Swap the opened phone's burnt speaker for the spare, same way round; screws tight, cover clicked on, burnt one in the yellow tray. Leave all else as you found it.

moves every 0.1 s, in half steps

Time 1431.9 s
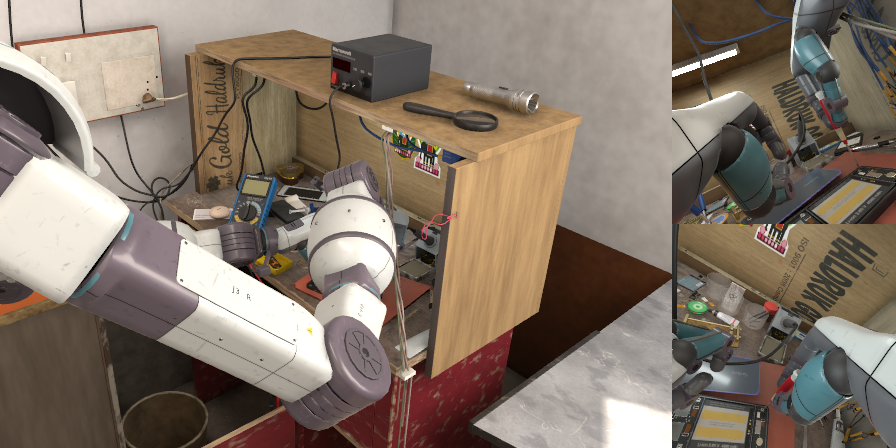C528 R529683550497600507572497569000t521544653i524570655m509556579e503642413 L510692568573566521442574466000t524455633i527428636m509446592e346672520

R505496504503410505500
R504500502503426505500
R504500502505456504500
hold
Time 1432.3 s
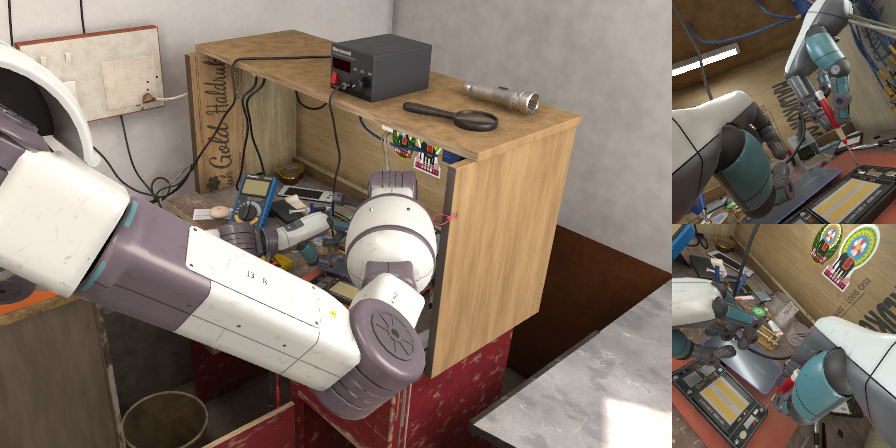C528 R530683551493600505531497595000t521544653i524570655m509556579e511633410 L510692568573566521442574466000t524455633i527428636m509446592e346672520

R500498500502496503500
hold
R500498500501500502500
R500502500
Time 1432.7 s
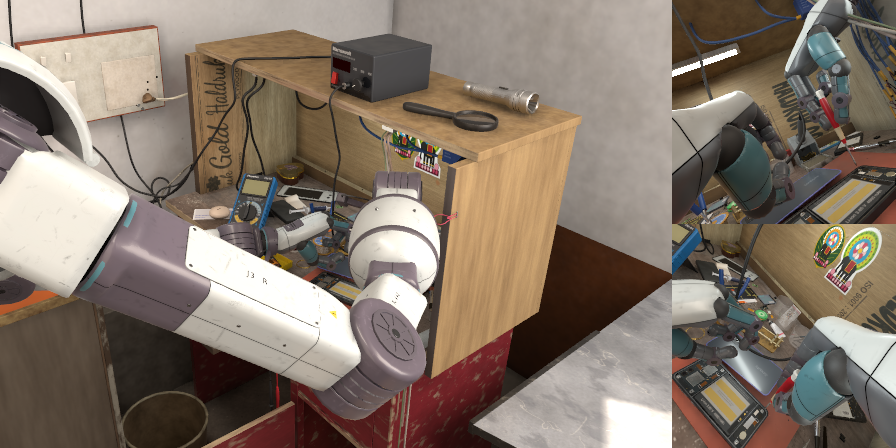C528 R529682551492599506528496596000t521544653i524570655m509556579e511633410 L510692568573566521442574466000t524455633i527428636m509446592e346672520

R500504500
R500504500
R499504498
R499504498t503513496
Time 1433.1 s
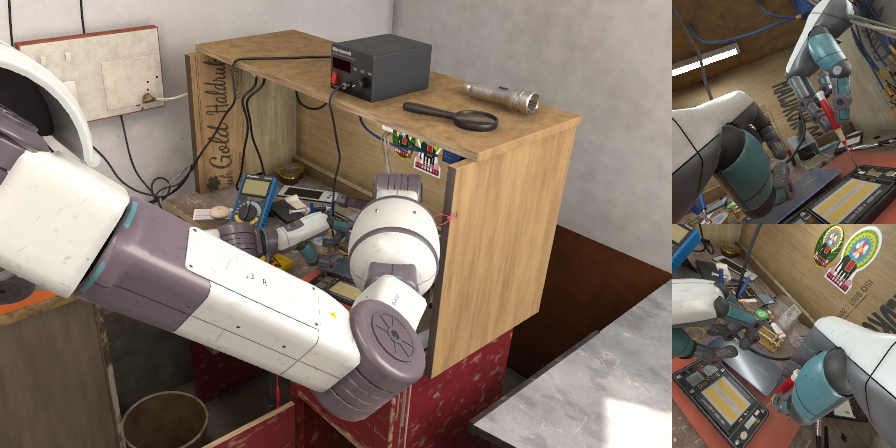C528 R529683551491599507528496596000t521544653i524570655m509556579e511633409 L510692568573566521442574466000t524455633i527428636m509446592e346672520

R500506500
R500508500
hold
hold
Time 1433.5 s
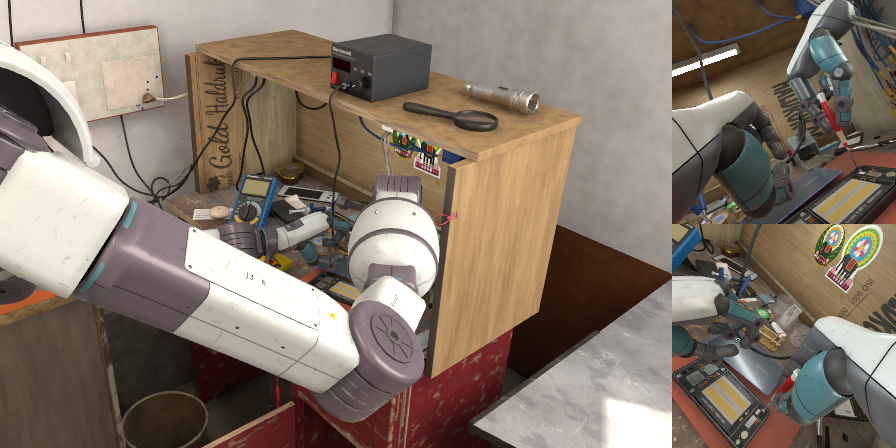C528 R529684551491599507528496596000t521544653i524570655m509556579e511634409 L510692568573566521442574466000t524455633i527428636m509446592e346672520

R499504498500524500500
R499504498500550500500
R495504496497574499500
R495504496497588499500
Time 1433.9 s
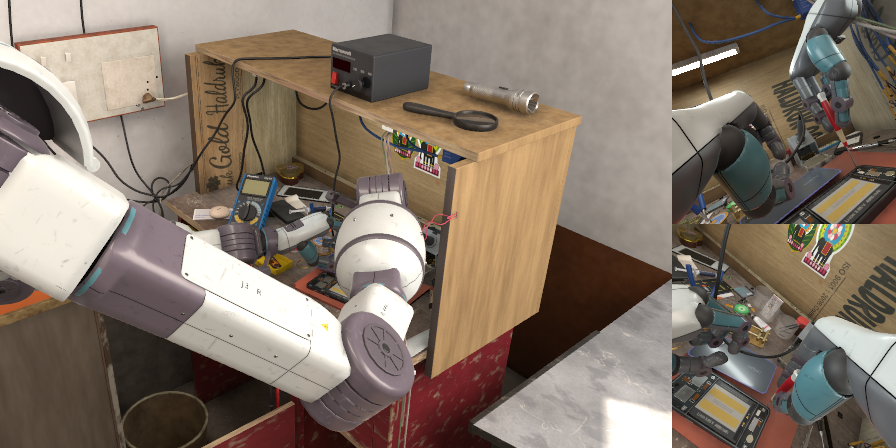C528 R529684550493599509555497584000t521544653i524570655m509556579e507639409 L510692568573566521442574466000t524455633i527428636m509446592e346672520

R494504499499596498500e446548545
R496504501499598498500
R496502501498598497500
R493502500498598497500e433522596
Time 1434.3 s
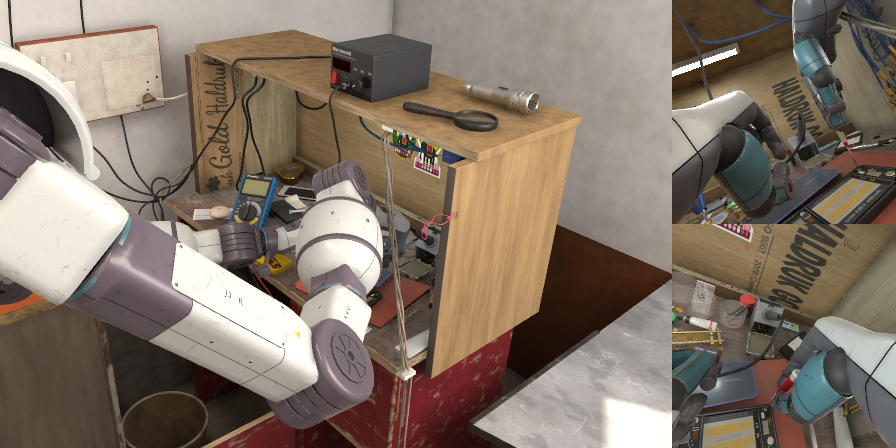C528 R529684550498599512595498531000t521544653i524570655m509556579e495648421 L510692568573566521442574466000t524455633i527428636m509446592e346672520

R496502501495596496500
R496502501495590496500
R496500501496560498500
R497498502496526498500
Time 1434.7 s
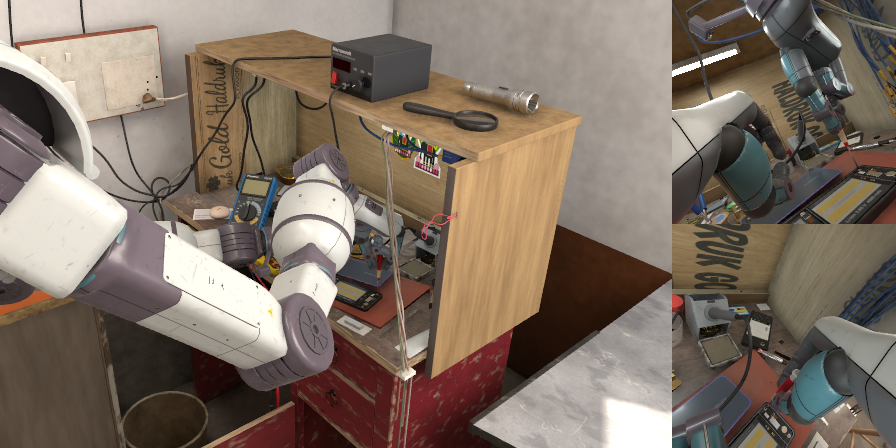C528 R528684550505599510597498475000t521544653i524570655m509556579e483649438 L510692569573566521442574466000t524455633i527428636m509446592e346672520

R502494499
R500492500499496498500
R500492500499460498500e534498457
R503498501500420500500e561498410
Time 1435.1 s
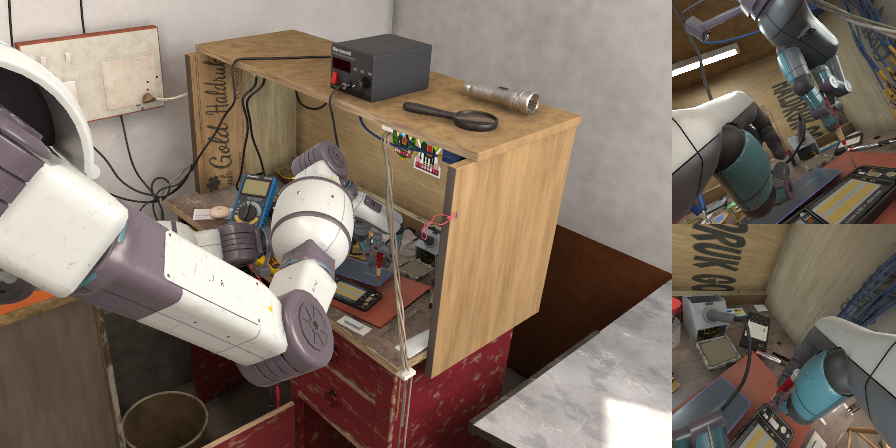C528 R528683550505599509598497482000t521544653i524570655m509556579e485648437 L510692569573566521442574466000t524455633i527428636m509446592e346672520

R506498498500396500500
R505498497501388502500e573482388
R504498499502388503500
R506500501505392504500e570454417
